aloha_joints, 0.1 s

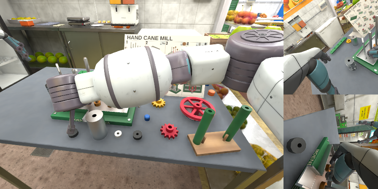R joints 135 3 -99 109 35 -64 24, 671 328 50, 73 -8 -68, 11 99 0, 18, tips 22 31 153, 23 85 155, 8 54 93. L joints -31 92 92 98 96 -75 -5, 673 600 212, 1 2 -100, -96 26 0, 119, tips 21 13 152, 34 -129 154, 9 -130 154. Torso joints 236. Base. Head 8 36. Camera 278 12 397, 80 11 -59, 13 -99 0
[-0.539, 1.608, 1.607, 1.710, 1.673, -1.317, -0.080, 1.00, 0.021, 0.013, 0.152, 0.034, -0.129, 0.154, 0.009, -0.130, 0.154, 2.354, 0.054, -1.727, 1.895, 0.611, -1.110, 0.427, 0.15, 0.022, 0.031, 0.153, 0.023, 0.085, 0.155, 0.008, 0.054, 0.093, 0.236, 0.000, 0.000, 0.000, 0.131, 0.628]

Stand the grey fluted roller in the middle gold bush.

[-0.550, 1.607, 1.590, 1.774, 1.615, -1.273, -0.076, 0.88, 0.021, 0.002, 0.153, 0.034, -0.119, 0.155, 0.009, -0.122, 0.154, 2.390, 0.051, -1.700, 1.937, 0.659, -1.165, 0.464, 0.16, 0.022, 0.031, 0.153, 0.023, 0.085, 0.155, 0.008, 0.054, 0.092, 0.236, 0.000, 0.000, 0.000, 0.134, 0.628]
